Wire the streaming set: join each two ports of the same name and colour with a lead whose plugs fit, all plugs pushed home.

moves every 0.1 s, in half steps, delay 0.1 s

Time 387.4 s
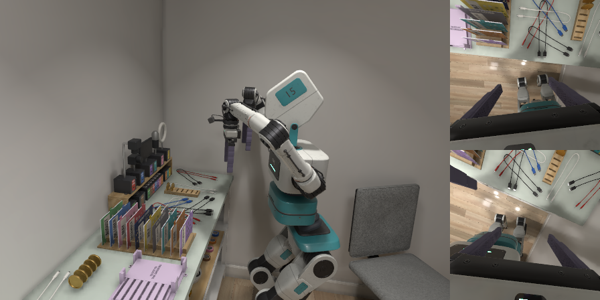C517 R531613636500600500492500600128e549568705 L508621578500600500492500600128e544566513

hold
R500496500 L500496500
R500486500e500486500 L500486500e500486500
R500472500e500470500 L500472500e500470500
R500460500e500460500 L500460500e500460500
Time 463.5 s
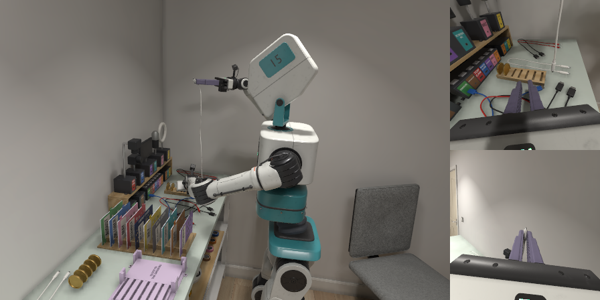C517 R464536648409497459459500591009e576593685 L456677638482553583598500521017e485622511

R509510554500516496500 L507434468500498500507
R512510559502516496500 L507424459498496499500
R512512558502516494500 L507420453496496498500
R512512558502516494500 L507422444494492498500e478464445
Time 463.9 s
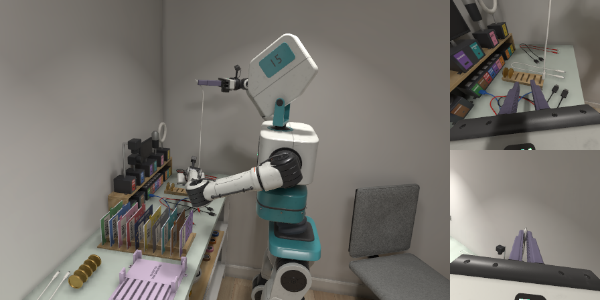C517 R466538658405499467467500595009e575598685 L457665632481554582597500523030e482620503

R510510557502518496500 L507426433492488499500e481462444
R510510557500518496500 L506432424493488497500e485464439
R512512558501518494500 L505438417491488496500e487462438
R512512559501516494500 L505442413491488496500e492460438
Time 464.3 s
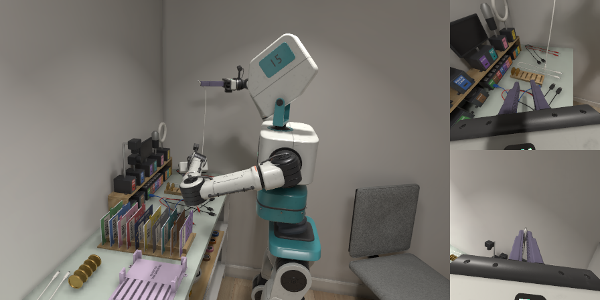C517 R468540671402503480480500598009e575602685 L459648617475558578595500531030e478612490

R512512559502516496500 L506446411491488496500e496460433
R512510558502518496500 L504450408491488496500e501460433
R513512556500518496500 L503454406491486496500e505462433
R511518546500514496500 L503456406492486494500e509460432
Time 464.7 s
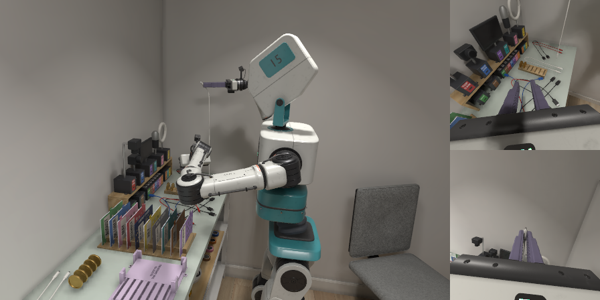C517 R471543684400506492492500600009e575604684 L460636598469563571592500540030e477604475

R509526534500512496500 L506458405490488493500
R507536518501508494500 L504460404490488493500
R508544506501506494500 L505460402492488494500
R515548504501506494500 L505462402492486494500
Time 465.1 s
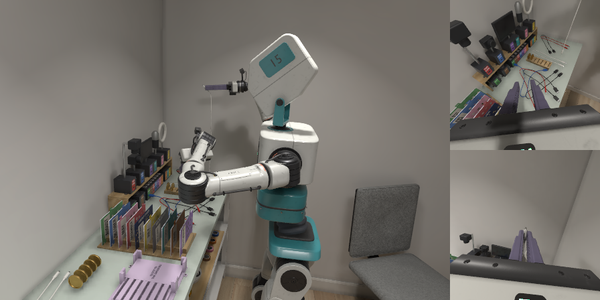C517 R473549691401510501501500600009e574608683 L461626577464568564587500549030e480595460

R525550507499504493500 L506464400492486494500
R538552508499504491500 L504464399492488494500
R549554508500506489500 L504464399491488492500e546470433
R553554508498506488500 L504466399491488492500e551468437
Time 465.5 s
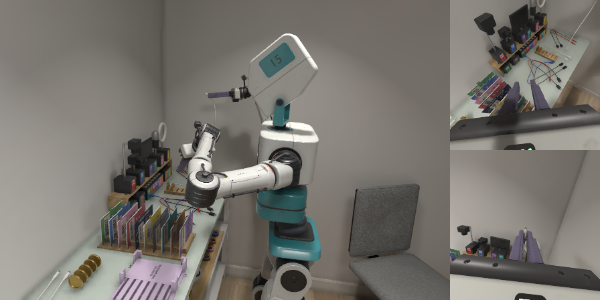C517 R479560693401515505505500600009e574618680 L461617555460573556581500558030e489589445

R553556509499506487500 L504468399492486494500
R549560512499506487500 L507468398492486494500
R545564513499504487500e516536478 L507470398492488492500
R538570514497504486500e518534477 L504474399493488491500
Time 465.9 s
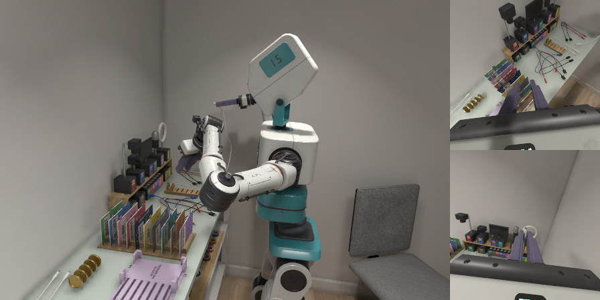C517 R492574695404524510511500599009e576630674 L463609529458578546574500567030e504584428

R533570514497504486500 L503478406494488493500
R526558511498504488500 L503484427495490496500
R518542508499504491500 L503490453495494496500
R508522506 L501496478
